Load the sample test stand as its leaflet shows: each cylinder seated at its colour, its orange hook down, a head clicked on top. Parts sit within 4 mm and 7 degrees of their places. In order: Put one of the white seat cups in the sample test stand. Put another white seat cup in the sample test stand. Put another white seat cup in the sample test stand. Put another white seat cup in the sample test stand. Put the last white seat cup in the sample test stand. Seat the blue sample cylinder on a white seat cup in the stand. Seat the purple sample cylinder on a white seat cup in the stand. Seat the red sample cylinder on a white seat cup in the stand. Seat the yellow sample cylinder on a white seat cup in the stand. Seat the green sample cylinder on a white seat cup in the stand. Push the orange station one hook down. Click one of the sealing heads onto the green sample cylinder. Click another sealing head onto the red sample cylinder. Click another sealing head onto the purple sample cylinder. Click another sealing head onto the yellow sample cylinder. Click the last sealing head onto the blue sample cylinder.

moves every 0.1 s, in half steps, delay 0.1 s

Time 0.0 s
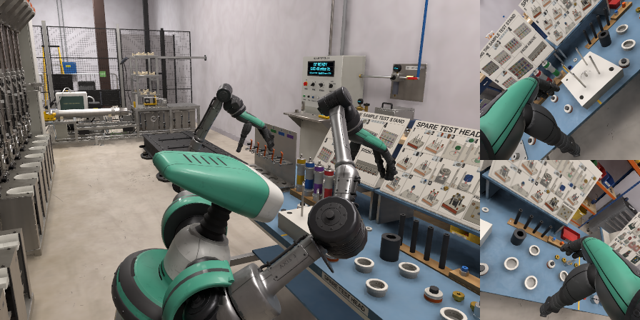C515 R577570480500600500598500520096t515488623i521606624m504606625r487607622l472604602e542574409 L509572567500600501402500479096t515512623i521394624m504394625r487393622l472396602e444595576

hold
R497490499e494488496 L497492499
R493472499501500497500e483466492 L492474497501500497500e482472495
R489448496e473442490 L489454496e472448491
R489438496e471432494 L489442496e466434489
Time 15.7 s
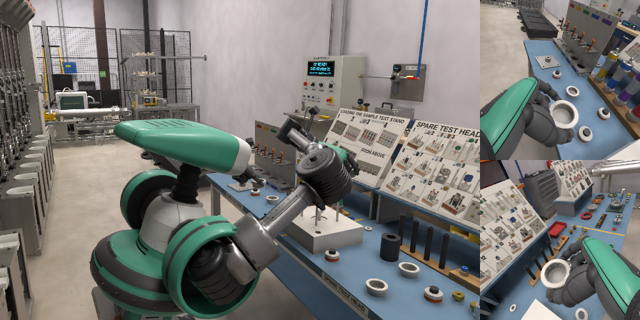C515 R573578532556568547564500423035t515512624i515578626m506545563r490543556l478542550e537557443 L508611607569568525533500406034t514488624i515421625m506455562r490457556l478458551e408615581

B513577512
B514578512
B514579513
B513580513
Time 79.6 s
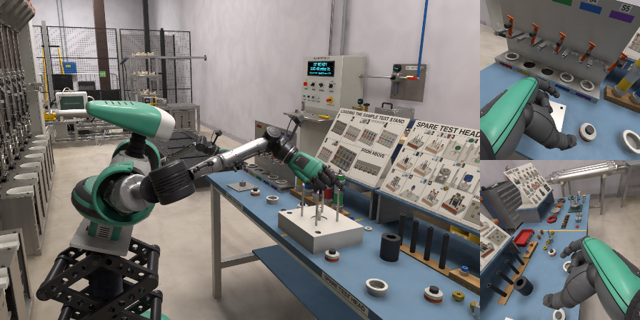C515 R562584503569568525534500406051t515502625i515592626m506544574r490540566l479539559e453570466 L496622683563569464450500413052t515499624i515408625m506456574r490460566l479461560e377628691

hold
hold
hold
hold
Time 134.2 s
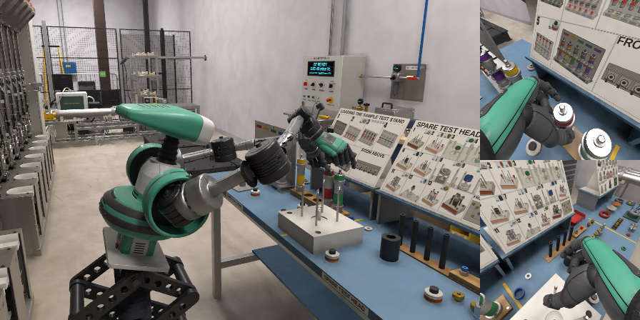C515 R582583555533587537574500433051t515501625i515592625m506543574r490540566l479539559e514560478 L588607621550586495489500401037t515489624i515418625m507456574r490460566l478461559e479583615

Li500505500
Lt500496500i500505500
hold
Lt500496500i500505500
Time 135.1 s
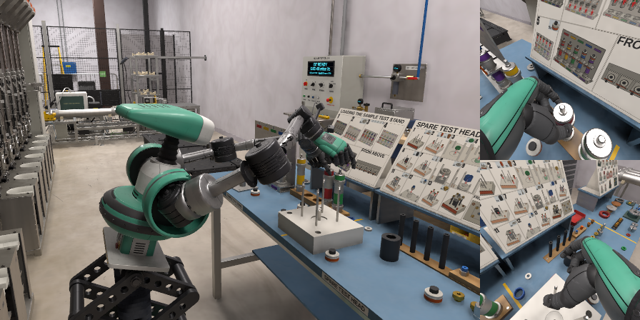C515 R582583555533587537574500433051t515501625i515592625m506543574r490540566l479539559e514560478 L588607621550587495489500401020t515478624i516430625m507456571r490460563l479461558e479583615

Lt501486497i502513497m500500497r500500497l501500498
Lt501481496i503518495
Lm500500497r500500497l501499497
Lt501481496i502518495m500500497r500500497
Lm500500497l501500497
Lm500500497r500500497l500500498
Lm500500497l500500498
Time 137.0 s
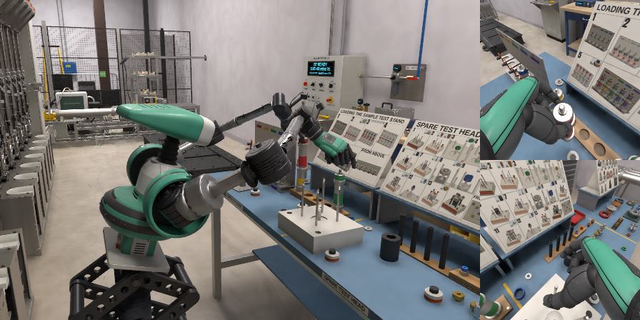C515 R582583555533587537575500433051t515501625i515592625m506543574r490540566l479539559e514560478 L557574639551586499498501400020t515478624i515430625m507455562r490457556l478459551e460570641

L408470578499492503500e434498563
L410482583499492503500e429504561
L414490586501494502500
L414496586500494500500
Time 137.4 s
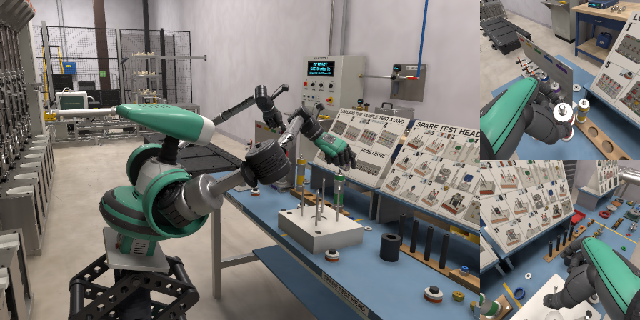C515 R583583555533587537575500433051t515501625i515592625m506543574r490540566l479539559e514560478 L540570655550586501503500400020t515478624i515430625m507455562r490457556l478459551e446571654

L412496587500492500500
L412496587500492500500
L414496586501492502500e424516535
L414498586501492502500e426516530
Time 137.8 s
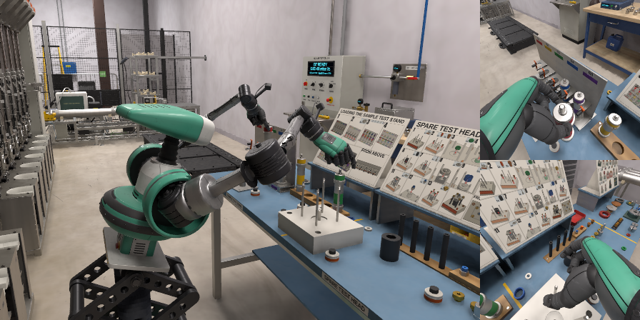C515 R582583555533587537575500433051t515501625i515592625m506543574r490540566l479539559e514560478 L522570673550586504508500400020t515478624i515430625m507455562r490457556l478459551e431576663

L414496586500492500500e428516524
L414498586500492500500e428518520
L414496586500492500500
L415496583500494500500
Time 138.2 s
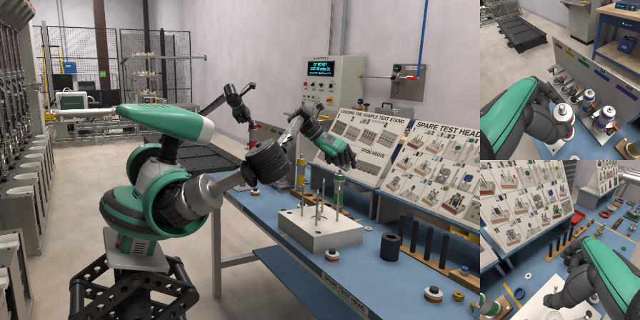C515 R582583555533587537575500433051t515501625i515592625m506543574r490540566l479539559e514560478 L505570690550586507513500401020t515478624i515430625m507455562r490457556l478459551e416580667

L418498586500494500500
L423504591500492500500
L433516594500490500500
L451528600500490500500
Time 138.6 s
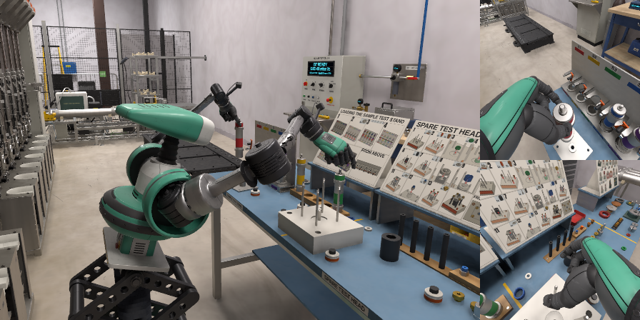C515 R582583555533587537575500433051t515501625i515592625m506543574r490540566l479539559e514560478 L490571709549586509518500402020t515478624i515430625m507455562r490457556l478459551e405584668

L473536589500492500500
L492534570
L500524542502496499500
L501510517
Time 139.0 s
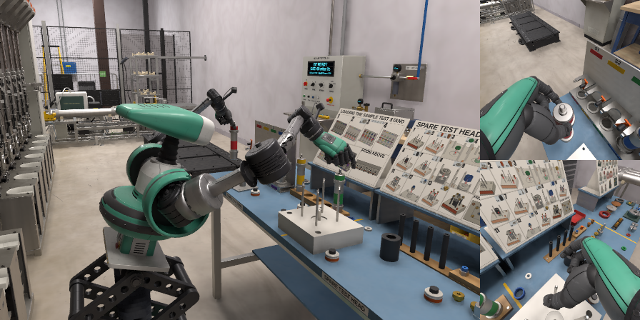C515 R582583556533587537574500433051t515501625i515592625m506543574r490540566l479539559e514560478 L486579724549587511522500402020t515478624i515430625m507455562r490457556l478459551e403587668

hold
Lt501482496
L499496498
hold
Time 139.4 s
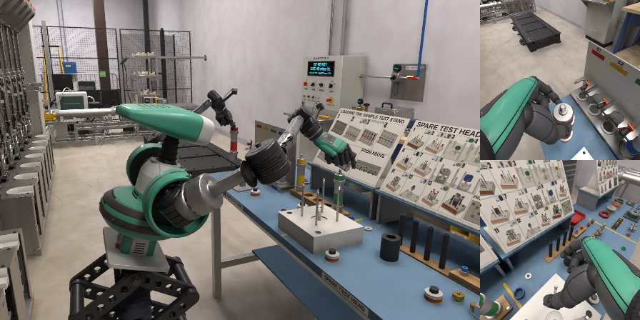C515 R582583555533587537574500433051t515501625i515592625m506543574r490540566l479539559e514560478 L486579724549586511522500403020t515478624i515430625m507455562r490457556l478459551e403587668

B503508500
B509522501
B515538502
L499510516498500501500 B519548504
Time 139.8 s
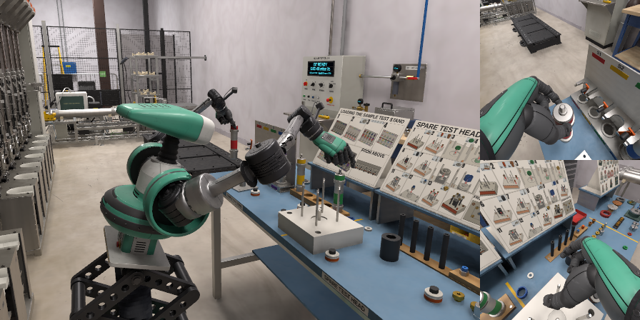C515 R582583566533586538575501434051t515501625i515592625m506543574r490540566l479539559e514560487 L486578734549586512523501403020t514478624i515430625m507455562r490457556l478459551e403587677

B520553504
L498498501 B520552503
B517544502
B513532502
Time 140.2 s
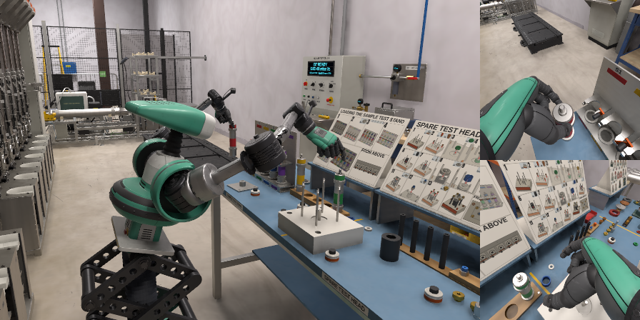C515 R581583588533587537575500434051t515501625i515592625m506543574r490540566l479539559e513560509 L483579756549587512523500403020t514478624i515430625m507455562r490457556l478459551e401587698

B506516501
hold
hold
hold
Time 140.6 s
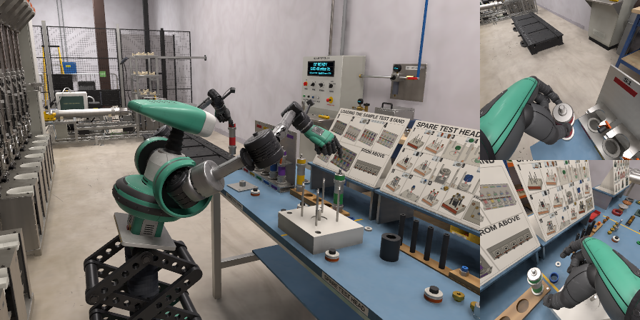C515 R581583591533587538575500434051t515501625i515592625m506543574r490540566l479539559e513560514 L483579759549587512524500403020t514478624i515430625m507455562r490457556l478459551e400587702

hold
hold
hold
hold
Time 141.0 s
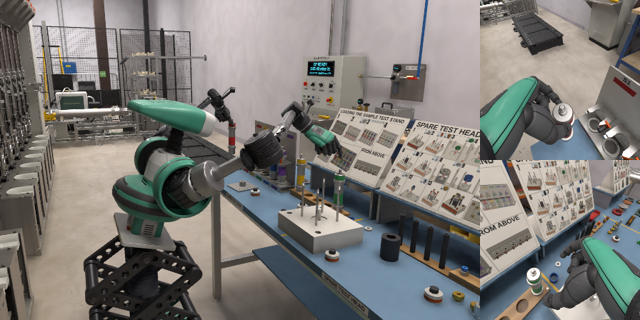C515 R581583592533587538575500434051t515501625i515592625m506543574r490540566l479539559e513560514 L483579760548587512524500403020t514478624i515430625m507455562r490457556l478459551e400587703

hold
hold
hold
L508514503
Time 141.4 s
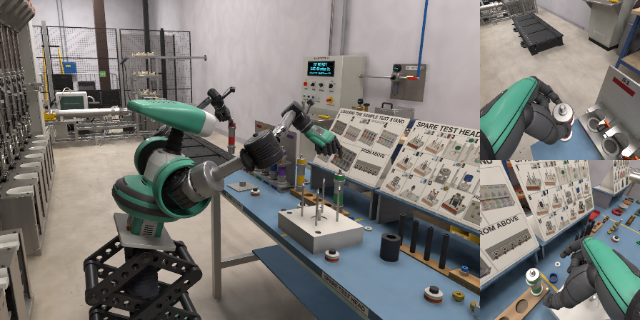C515 R581583592533587538575500434051t515501625i515592625m506543574r490540566l479539559e513560514 L483579759549587512524500403020t514478624i515430625m507455562r490457556l478459551e400587702

L519532507
L529554511t504482496
L534562513
L530556513
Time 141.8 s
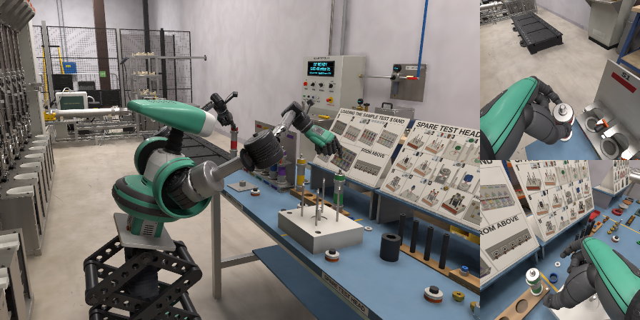C515 R581583592533587538575500434051t515501625i515592625m506543574r490540566l479539559e513560514 L488589761548587512524500403020t515478624i515430625m507455562r490457556l478459551e401589703

L522540510
L511518504t501481496
L502504499
hold
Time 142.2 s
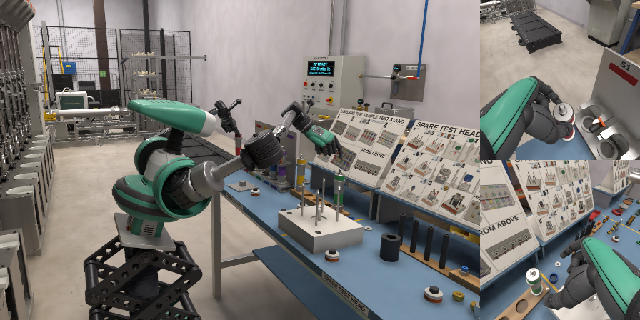C515 R581583592533587538575500434051t515501625i515592625m506543574r490540566l479539559e513560514 L491595763549587512523500403020t515478624i515430625m507455562r490457556l478459551e402591703

hold
hold
L519496507501500497500
L538496516500500496500
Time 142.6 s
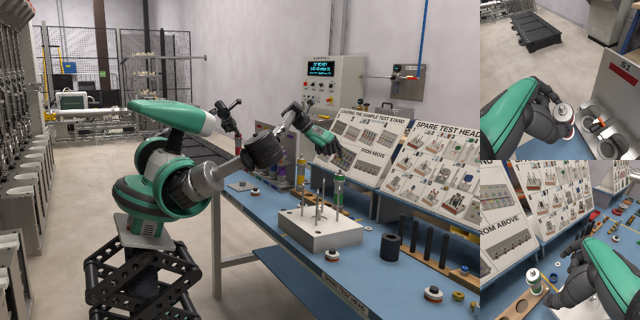C515 R581583592533587538575500434051t515501625i515592625m506543574r490540566l479539559e513560514 L493594764549586512523500403020t515478624i515430625m507455562r490457556l478459551e403590703

L557498522499500494500
L562498524501500493500
L564498525503500492500e559488495
L561496523503500492500e556486492
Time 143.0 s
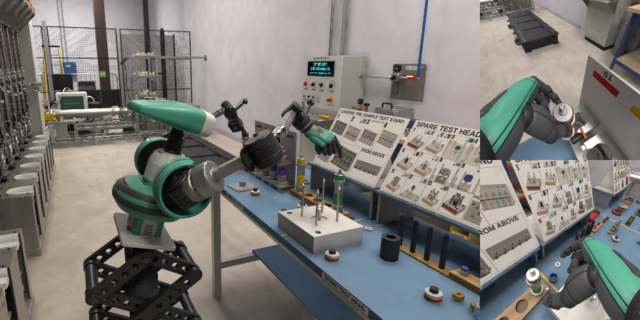C515 R581583592533587538575500434051t515501625i515592625m506543574r490540566l479539559e513560514 L504595768552584512523499403020t515478624i515430625m507455562r490457556l478459551e414589703

L548498518
L534502513
L519512507
L508518503
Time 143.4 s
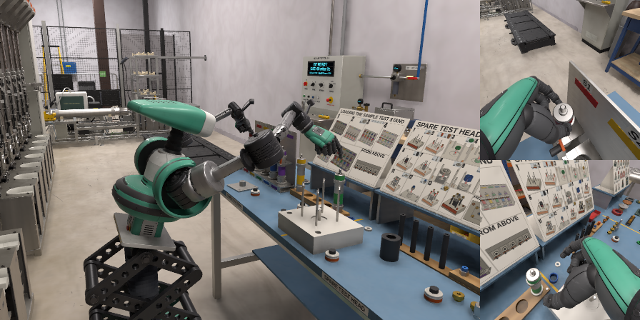C515 R581583592533587538575500434051t515501625i515592625m506543574r490540566l479539559e513560514 L512597771554583513523500403020t515478624i515430625m507455562r490457556l478459551e422588701

L498524501
L497524499
L497528497
L497528497
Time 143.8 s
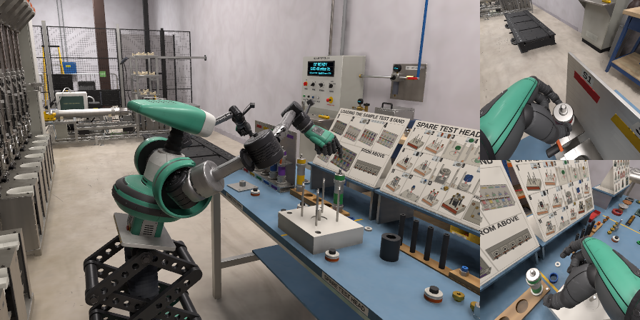C515 R581583592533587538575500434051t515501625i515592625m506543574r490540566l479539559e513560514 L512602772554583513523500403020t515478624i515430625m507455562r490457556l478459551e421590702

L495518498
hold
hold
hold
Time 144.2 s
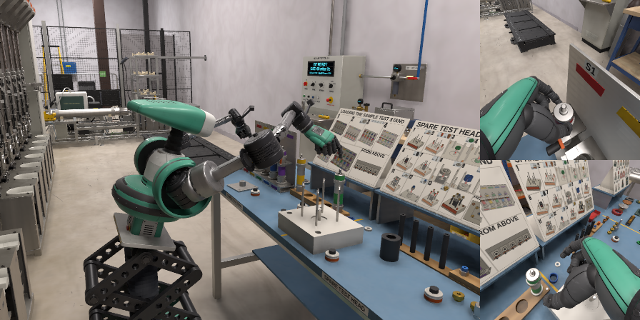C515 R581583592533587538575500434051t515501625i515592625m506543574r490540566l479539559e513560514 L512604771555583513523500403020t516478624i515430625m507455562r490457556l478459551e419591702

L500504500t500486497i502514497
L500506500t500495499i501505499
Lt500501500i500499500
Lt500501500i500499500
Lt500502500i500499500
L497498499t499502500i499498500
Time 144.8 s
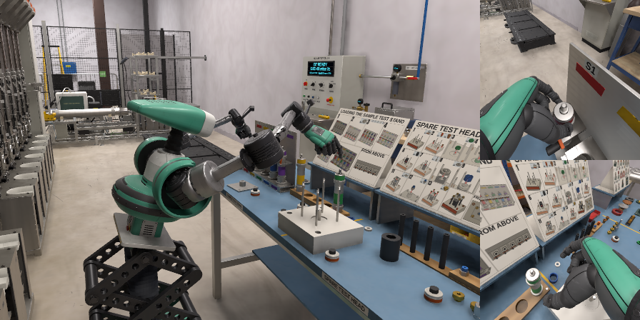C515 R581583592533587538575500434051t515501625i515592625m506543574r490540566l479539559e513560514 L512604771554583513523500403023t517479625i515428625m507455562r490457556l478459551e419591702

L489478494t499506500i500495500m500501502r500501501l500501501
L477456489t498512500i500489500m500501506r500501502l501502503
L452440478t497513499i500491500m500502507r500502506l501502505
L437438463500502500500t499506500m500501507r500501504
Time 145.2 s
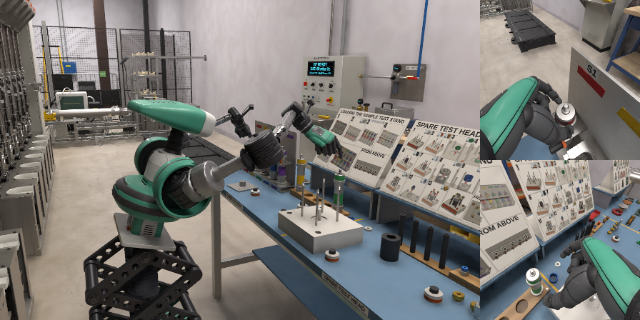C515 R581583592533587538575500434051t515501625i515592625m506543574r490540566l479539559e513560514 L509599770554583513523500403035t516488625i515420625m507456566r490458557l478460553e416590703

L453448436500504500500t499500500m500500506r500501506
L486462412501508502500t500498500r500501505l500500502e463490501
L519476397500512504500r500501503
L534482396498512505500r500500502l501500502
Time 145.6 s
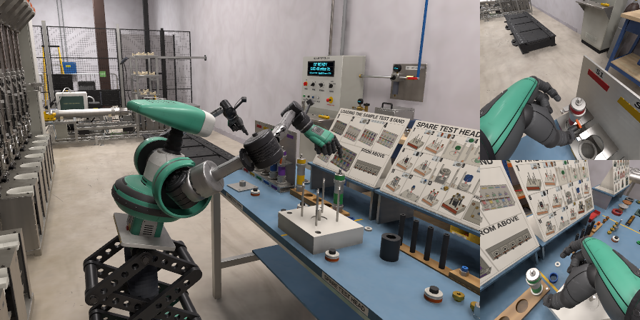C515 R581583592533587538575500434051t515501625i515592625m506543574r490540566l479539559e513560514 L502590756555583512520501402039t515490624i515417625m507457573r490460565l478461557e408589703

L542484395498512505500l501500502
L542484395499512503500
L542484395499512503500
L543486397500512504500l500500501e537482494
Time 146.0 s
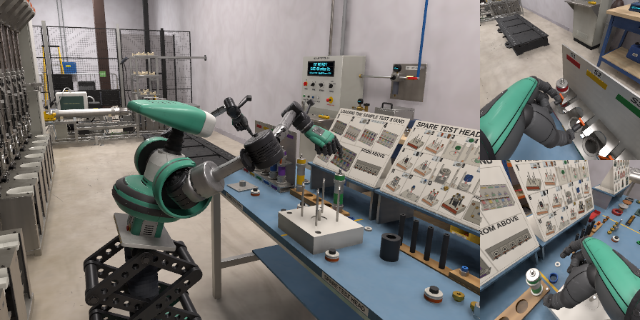C515 R581583592533587538575500434051t515501625i515592625m506543574r490540566l479539559e513560514 L510587735553584507512501401038t515490624i515417625m507457574r490459566l479461559e413588702

L545484396500514504500
L543484397499514503500
L541486398497512503500
L539486403499510503500
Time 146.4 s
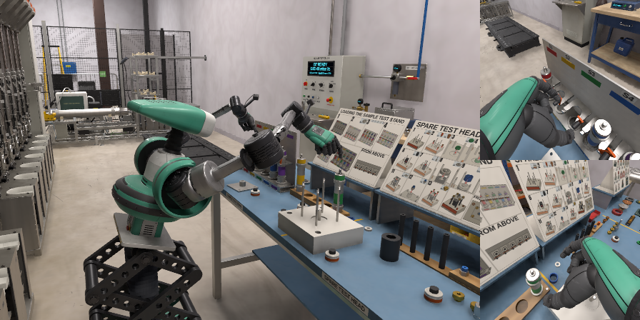C515 R581583592533587538575500434051t515501625i515592625m506543574r490540566l479539559e513560514 L520584712551586502503500400038t515490624i515417625m507457574r490459566l478461560e422584701

L531488420499510503500
L522490442499508503500
L510494469
hold
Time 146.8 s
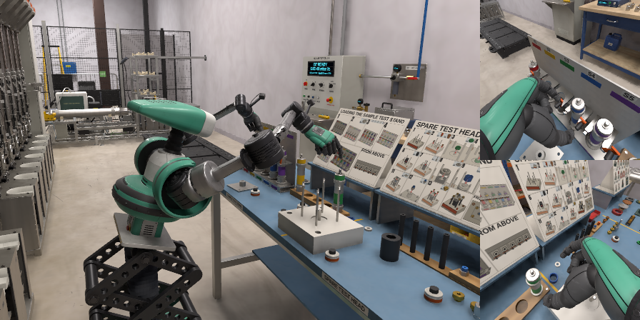C515 R581583592533587538575500434051t515501625i515592625m506543574r490540566l479539559e513560514 L525582700550587499498500400038t515490624i515417625m507457574r490459566l478461560e429582698

L500500500
hold
hold
B496500500
B484500499
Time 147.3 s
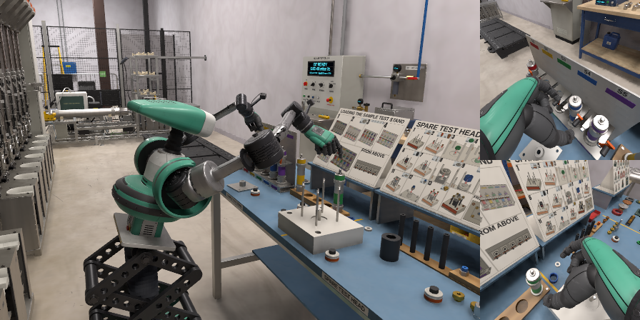C515 R581583592533587538575500434051t515501625i515592625m506543574r490540566l479539559e513560514 L525582699550587499498500400038t515490624i515417625m507457574r490459566l478461560e429582698

B471500498
B466500497
B473500498
hold
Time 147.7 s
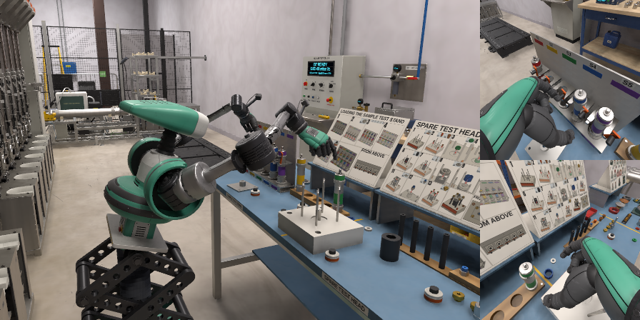C515 R568581585534586538575500434051t515501625i515592625m506543574r490540566l479539559e502560508 L513581693551586499497500400038t515490624i515417625m507457574r490459566l478461560e419582693

hold
hold
hold
hold
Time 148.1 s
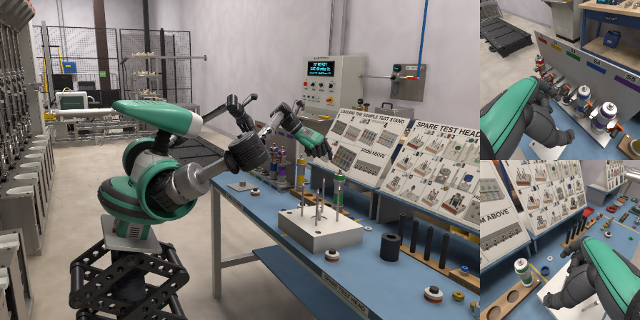C515 R571584586532587537575500434051t515501625i515592625m506543574r490540566l479539559e502560508 L516584694549587498497500400038t515490624i515417625m507457574r490459566l478461560e419583693

hold
hold
hold
hold
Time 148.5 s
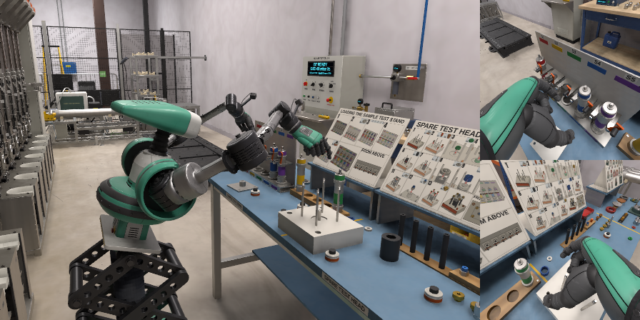C515 R569583586533587538575500434051t515501625i515592625m506543574r490540566l479539559e501560508 L514582693550587498497500400038t515490624i515417625m507457574r490459566l478461560e419582693

hold
R507514506500506500500t500501500i500499500 L518500481500498500500
R519534518500512500500t500504500i500495500 L542506461500494500500
R535556528500518500500 L569512440500492500500
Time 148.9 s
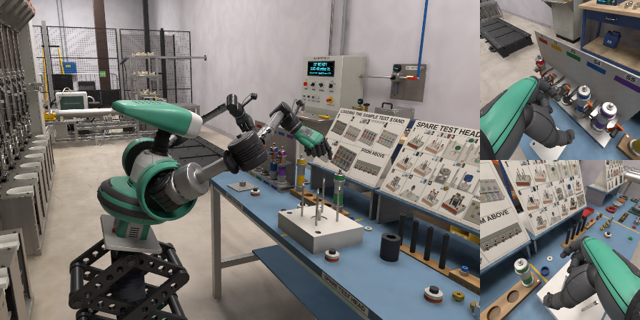C515 R570584586534587537573500432050t515502625i515591625m506543574r490540566l479539559e502561511 L516582691550587499498500400038t515490624i515417625m507457574r490459566l478461560e423582691

R541562532500522500500t500504500i500495500 L584514428500490500500
R535556528502520499500t500504500i500496500 L591516421500488500500e594484437
R523540520502516499500t500504500 L590518419500488500500e590484428
R511520510t500504500i500498500 L585528421500488500500e582494425
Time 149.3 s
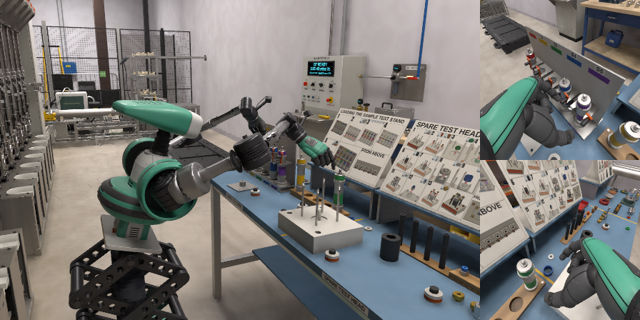C515 R578596592538587532564501423042t515507625i515585625m506543574r490540566l479539559e506565521 L533586678549587502505500400038t515490624i515417625m507457574r490459566l478461560e442579679

Rt500502500i500496500 L577538429502488499500e575500424
Rt500507500i500491500m500500498r500500498l500500499 L557550447502490499500
Rt500499500i500499500m499500500r501500500l500499500 L536546468501492497500
Rt500499500i500503500m500500501r500500501 L516530486
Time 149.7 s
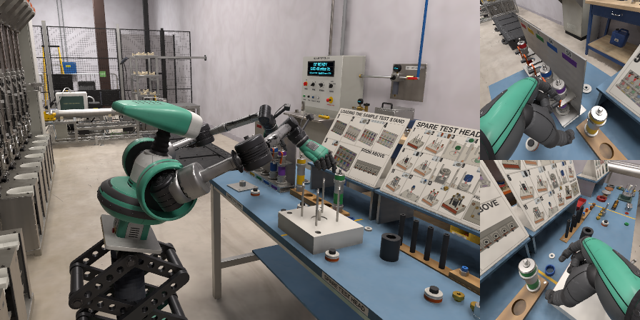C515 R579597593539586531562501421034t515512625i515578626m506543573r490540565l479539559e506565522 L547594665549587507513501401038t515490624i515417625m507457574r490459566l478461560e453581668

Rt500498500r500500501l500500501
hold
Ri500501500
hold
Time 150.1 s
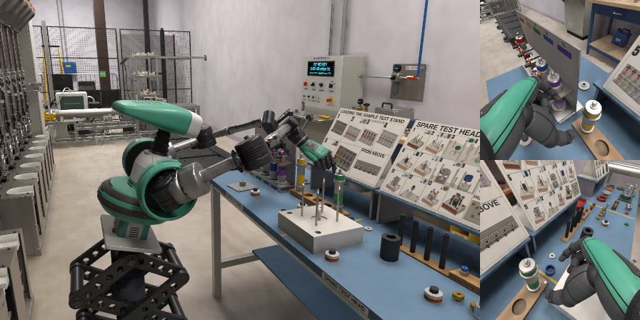C515 R579597593539586531562501421038t515510625i515583625m506543574r490540566l478539560e506565522 L549596664550586507514500401038t515490624i515417625m507457574r490459566l478461560e454581667

hold
R500500500
hold
R501500497
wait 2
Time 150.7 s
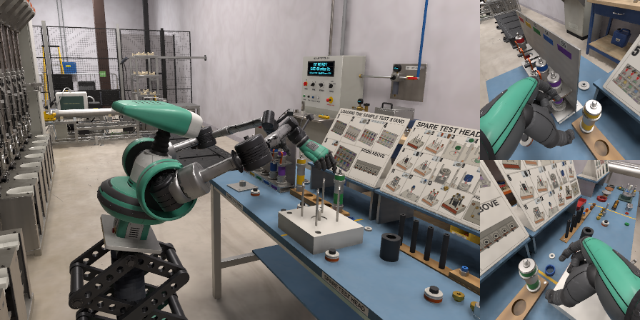C515 R579598593539586531562501421038t515510625i515583625m506543574r490540566l478539560e506565522 L549596664550586507514500401038t515490624i515417625m507457574r490459566l478461560e454581667

hold
R513502509 L515504504
R530506517 L535508508
R551512529 L557516513498500501500
R562518533 L569522517
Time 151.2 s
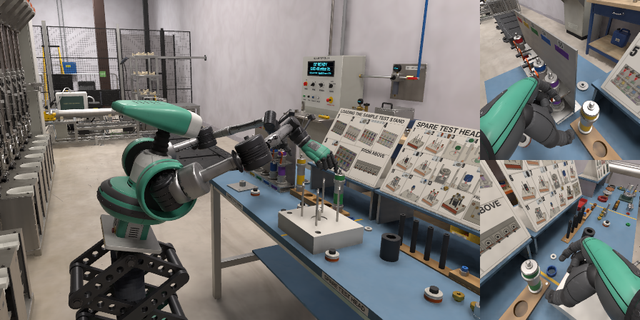C515 R584599596539587531562501421038t515510625i515583625m506543574r490540566l478539560e506566528 L555598666549587507514500401038t515490624i515417625m507457574r490459566l478461560e457582662

R554526532499502498500 L564530515
R540532525 L549534511
R526532519 L531534505
R516528510 L517530503
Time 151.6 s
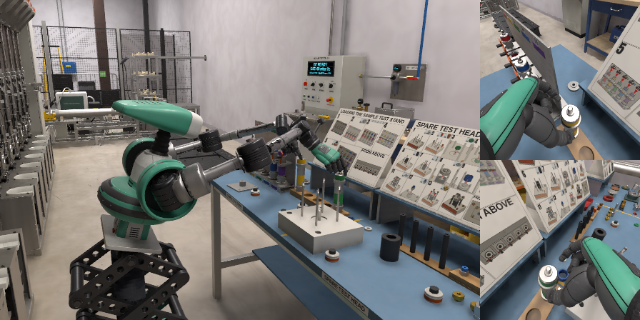C515 R594605601539587531561500421038t515510625i515583625m506543574r490540566l478539560e507572539 L565604668549587506514500401038t515490624i515417625m507457574r490459566l478461560e463584652

R507518506 L507518501
hold
hold
hold
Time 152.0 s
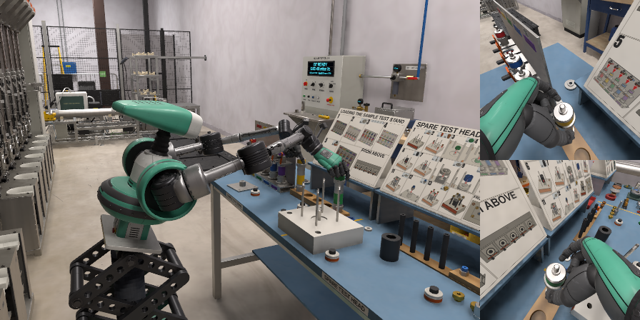C515 R595607602540587531561500421038t515510625i515583625m506543574r490540566l478539560e507573540 L566607669549587507514500401038t515490624i515417625m507457574r490459566l478461560e463585651

L500500500
Rt500502500i500497500 Lt500497500i500503500
Rt500504500i500495500 Lt500495500i500505500
Rt500504500 Li500505500
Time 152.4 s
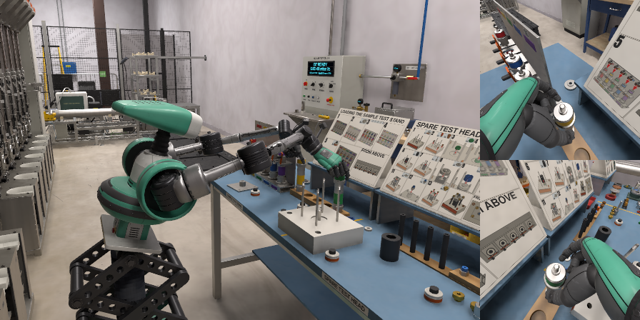C515 R595607602540586531561500421035t515512625i515580626m506543574r490540566l478539560e507573540 L566607669550587507514500401035t515488624i515419625m507457574r490459566l478461560e463585651

Rt500504500i500495500 Lt500496500i500505500
Rt500504500i500495500 Lt500496500i500505500
Rt500504500i500495500 Li500505500
Rt500504500i500495500 Lt500496500i500505500
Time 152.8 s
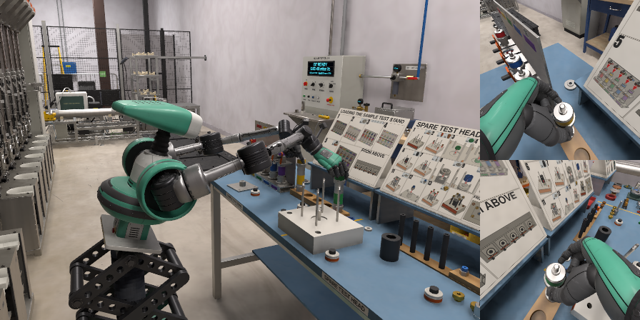C515 R595607602540586531561500421027t515517625i515574626m506543574r490540566l478539560e507573540 L566607669550587507514500401027t515483624i515426625m507457574r490459566l478461560e463585651

Rt500504500i500495500 Lt500496500i500505500
Rt500505500i500495500 Lt500496500i500505500
Rt500505500i500494500 Lt500496500i500502500
Rt500503499i500496499 Lt501498500i501503500
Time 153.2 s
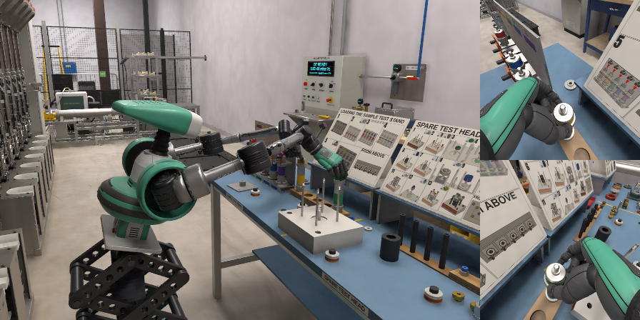C515 R595607602540586531561500421022t515520625i515570626m507543574r490540566l478539560e507573540 L566607669550587507514500401022t515480624i515429626m507457574r490459566l478461560e463585651

Rt500510498i501489497m500500498r500500498l501500498 L500498500t501491499i502510498m500500498r500500498l501500498
Rt501517496i502483495m500500497r500500497 Lt501484496i502518495m500500497r500500497
Rt502519496i503482495m500500497r500500497l501500497 Lt501482496i502519495m500500497l501500497
R499494498t502520495i503481495m500500497r500500497 L499494498t501481496i502519495m500500497r500500497l501500497
R499474498m500500497r500500497l501500497 L499474498m500500497r500500497
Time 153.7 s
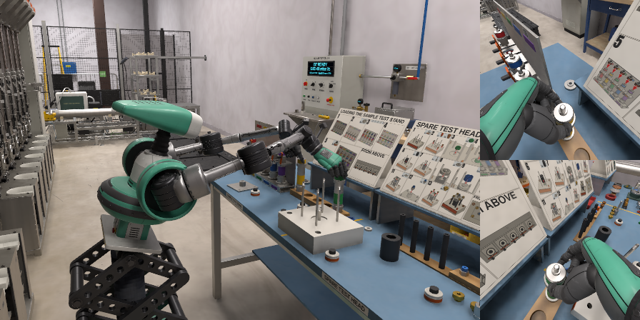C515 R595607602540587531561500421020t515521624i516569625m507544571r490540563l479539557e507573540 L566607669549587507514500401020t515479624i515431625m507457570r490460563l479461556e463585651

R497448499m500500497r500500497 L495448498m500500497r500500497l500500498
R491422495500498500500m500500497r500500497l500500498 L476426496m500500497r500500497l500500498
R482408489500496500500m500500497r500501497l500500498 L455420492e477462532
R469400481500494500500 L426426488500498500500m500500497r500499497l500499498e459468565
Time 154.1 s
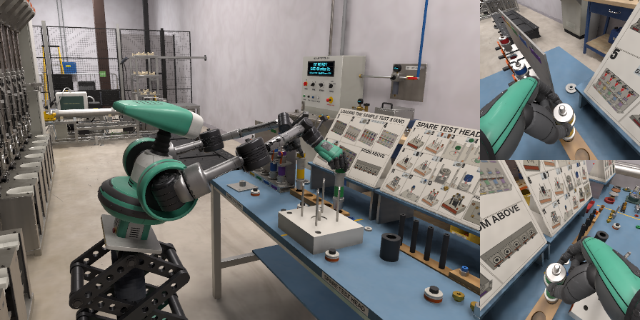C515 R594595601539587531562500422020t515522624i515569625m507544567r490540559l479539554e505569541 L563595668550587507514500401020t514478624i515431625m507456566r490460559l479461554e462579652

R458396475500490500500m500500497r500501498l500501498 L402436483e450478582
R452396472499488498500 L388444481500498500500e446486584
R449394471500488500500e479452455 L387444484500498500500t503481496m500499498r500499499l500499499e444476570
R448394469500490500500m500501498r499501499l500501499 L388446490501498502500
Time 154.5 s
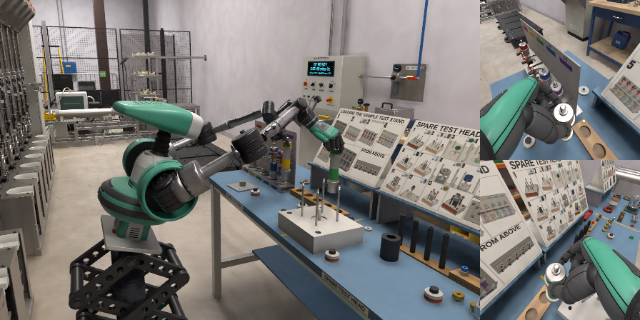C515 R585575596537587534568500426020t514522624i515569625m507544564r490541557l479540552e502560533 L543584664550586508515500401020t514478624i514431625m507456564r490459557l478460552e451575668

R448392469500490500500e486470478 L384450502501498502500e420444556
R448400469500490500500e477464473 L386462524r500499499l500499499e403438558
R454406471500490500500r500502499l500501499e472458478 L393472549499496503500e392444556
R461414476502492499500 L402478569e391460550
